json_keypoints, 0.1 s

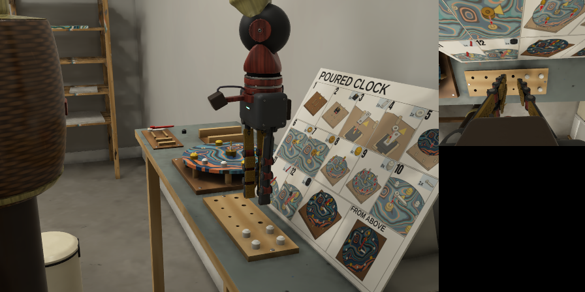R 516 -327 72, -1 1 -100, -1 -100 -1, 26. Base. Camera 200 -1029 369, 31 91 -27, 95 -32 -1
{"arm": {"points": [516.7, -328.1, 192.4, 516.1, -304.4, 72.6, 515.5, -349.9, 72.3]}, "base": [0.0, 0.0, 0.000]}

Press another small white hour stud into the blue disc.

{"arm": {"points": [517.6, -358.8, 185.3, 517.2, -336.3, 65.3, 516.7, -381.9, 65.4]}, "base": [0.0, 0.1, 0.000]}
